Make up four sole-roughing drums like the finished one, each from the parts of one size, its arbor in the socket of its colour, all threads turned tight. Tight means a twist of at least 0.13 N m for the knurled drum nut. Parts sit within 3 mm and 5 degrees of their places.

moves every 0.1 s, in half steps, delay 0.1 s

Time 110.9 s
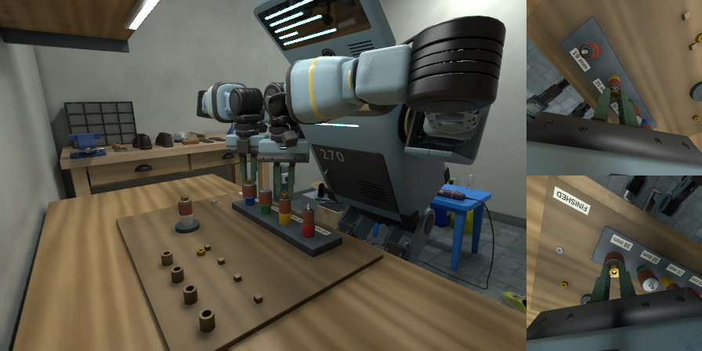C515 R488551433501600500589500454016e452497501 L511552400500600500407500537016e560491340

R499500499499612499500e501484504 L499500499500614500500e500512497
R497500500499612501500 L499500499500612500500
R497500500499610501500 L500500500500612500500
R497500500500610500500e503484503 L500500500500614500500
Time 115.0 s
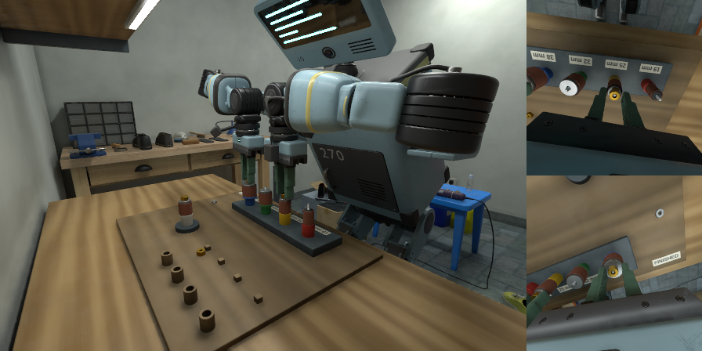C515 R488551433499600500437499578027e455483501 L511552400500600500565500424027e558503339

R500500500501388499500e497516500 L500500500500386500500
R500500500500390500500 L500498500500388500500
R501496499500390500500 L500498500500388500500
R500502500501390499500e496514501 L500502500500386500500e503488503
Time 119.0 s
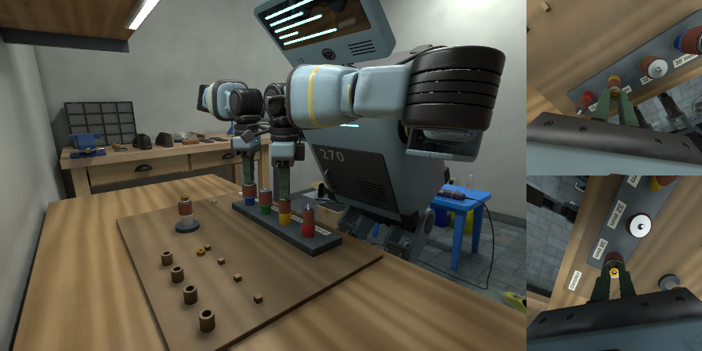C515 R488551433501600499457499410016e453492501 L512552400500600501536499593016e559498339

R497500503500610503500 L500500500500614500500
R497500503500612503500e506478500 L500500500500614500500e500514500
R497500503499612501500 L500500500500612500500
R497500503500612500500 L499500501499612501500e499510499
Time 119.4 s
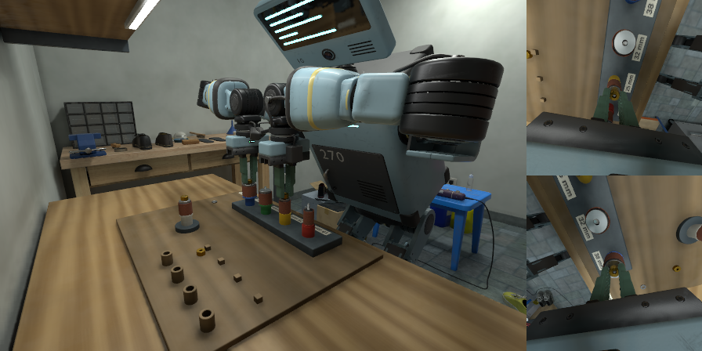C515 R488551433500600499405500469016e454488502 L512552400500600500593500536016e559500339

R497500503501612501500e506482497 L499502501500614500500
R499500501501612501500 L499500501500614500500
R499500501500610503500e507476496 L500500500500614500500
R497500503500610503500 L500500500500614500500
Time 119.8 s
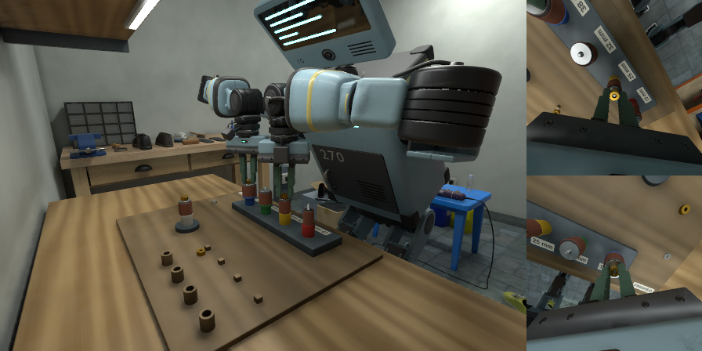C515 R488551433500600500413500549016e455484501 L511552400500600500589500455016e558503339

R497500503501610501500e509478497 L500500500500612500500e500508500
R497500503500612500500 L500500500499612501500
R499500501500612500500 L500500500499614501500
R499500501501610501500e510476496 L500500500500614500500e499506501
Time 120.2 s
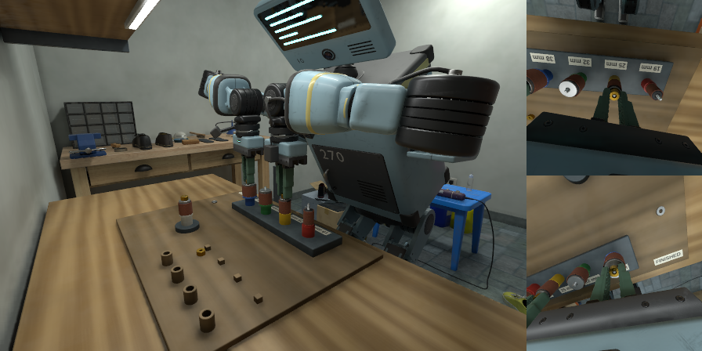C515 R488551433500600500476500597016e456481501 L511552400500600500526500404016e558505339

R499500501501610501500 L500500500500612500500
R499500501500610503500 L500500500500612500500
R499500501499604501511e510476499 L500500500500604500511e497506500
R499500501500566500500 L500500500500568500500
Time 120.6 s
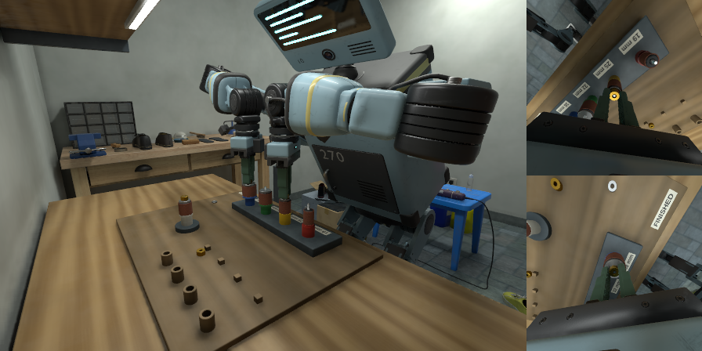C515 R488551433500600501554499584016e458476501 L511552400500600500447500415017e558507339

R499500501500524500500
L500502500
R500500500500492500500 L500500500500492500500
R500500500500456500500 L500500500500456500500
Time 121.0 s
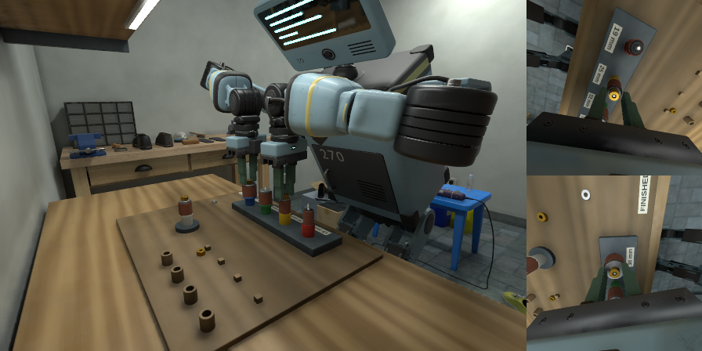C515 R488551433500600501569499572027e459475501 L511552400500600500431500427027e558507339

R500500500500418500500 L500500500500418500500
R500500500500398500500 L500500500500398500500e501492499
R501500499501394501500e493516498 L500500500500394500500
R501500499501392501500 L500500500500392500500
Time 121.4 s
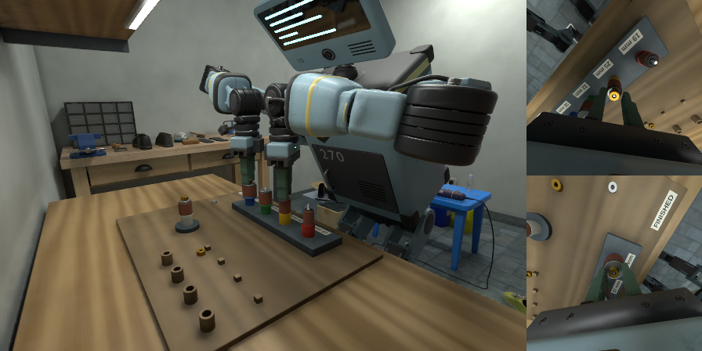C515 R488551433500600500516500599027e457479501 L511552400500600500484500401027e558505339

R501500499500400500500 L500500500500402500500
R500502500501438499500 L500502500500438500500
L500500500500476500500
R500500500500496500500 L500500500
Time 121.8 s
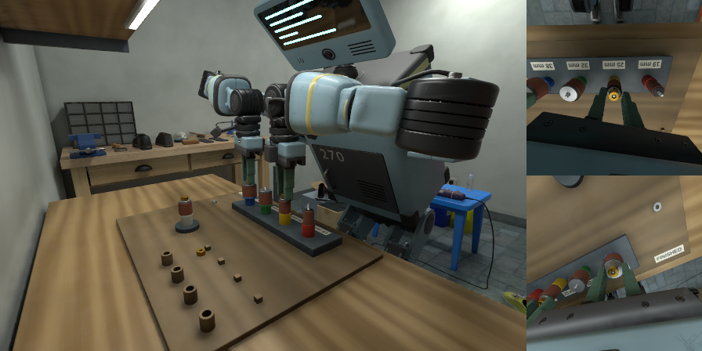C515 R488551433499600501460499592027e456482501 L511552400500600500540500408027e558505339

R500500500
hold
R500500500500494500500 L500500500500494500500
R500500500500458500500e500500500 L500500500500458500500e500490500
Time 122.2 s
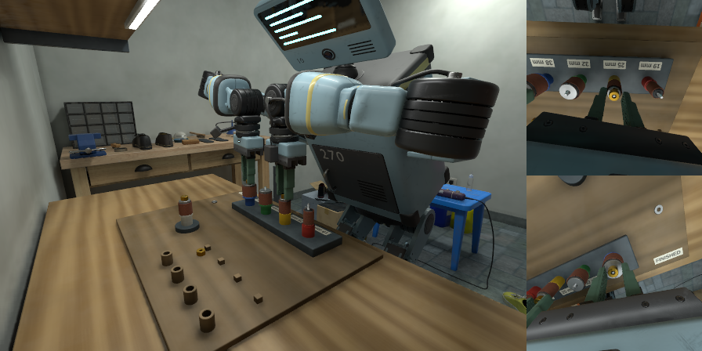C515 R488551433499600501459499591027e456482501 L511552400500600500541500409027e558505339

R500500500500418500500 L500500500500418500500
R500500500500398500500 L500500500500398500500
R500502500500394500500 L500500500500394500500e500486503
R500500500500394500500 L500500500500392500500
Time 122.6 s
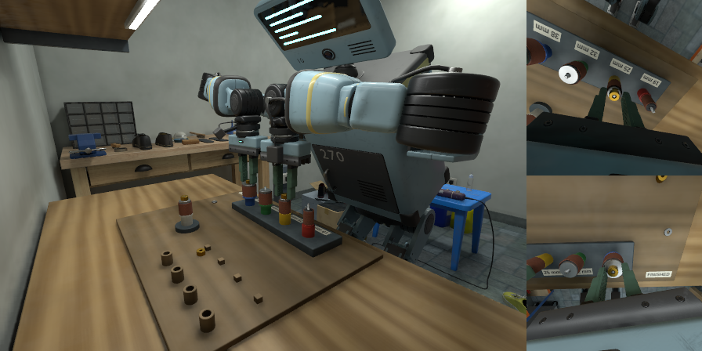C515 R488551433499600500415499553027e454485501 L511552400500600500585500448027e559502339

R501500499501394501500 L500500500500394500500
R501502499503394500500 L500502500501394499500
R501500499501394499500e497514500 L500500500500394500500e501486499
R500500500501394499500 L500500500500394500500
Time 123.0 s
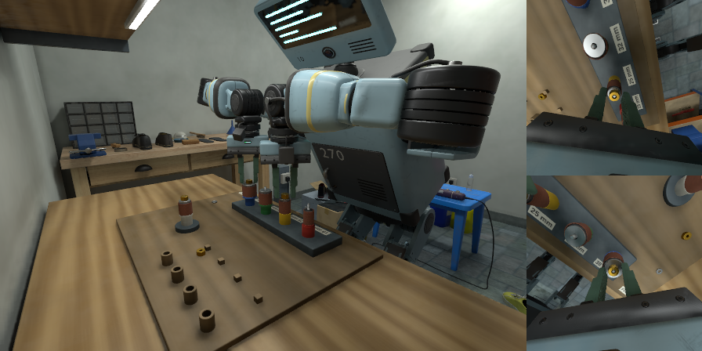C515 R488551433499600500402499478027e453489501 L511552400500600500597500523027e559500339

R500500500500392500500 L500498500500394500500
R500500500500394500500e497510503 L500498500500394500500e501484499
R500502500500394500500 L500502500500394500500
R500500500500394500500 L500500500500394500500
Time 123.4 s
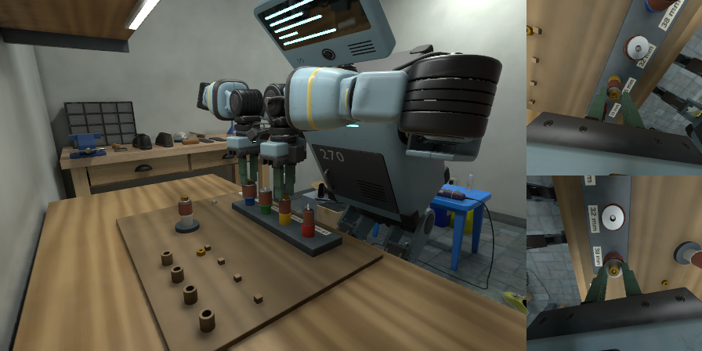C515 R488552433500600499447499415027e453492501 L511552400500600500553500585027e559497340

R500500500501394499500 L500500500500394500500
R500500500501394499500e499510499 L500500500500394500500e503484500
R500500500500394500500 L500500500501394501500
R501500501500394500500 L500500500501394501500
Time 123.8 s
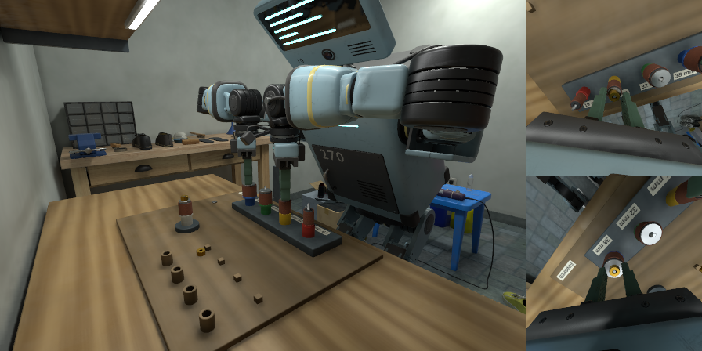C515 R488551433501600499522499403027e452495501 L511552400500600500477500597027e560495340

R501500501501394501500e499512496 L500500500500394500500e503488500
R500500500501394501500 L500500500500394500500
R500500500500394500500 L501500501500394500500e501482504
R500502500501394499500e497512500 L501502501500394500500
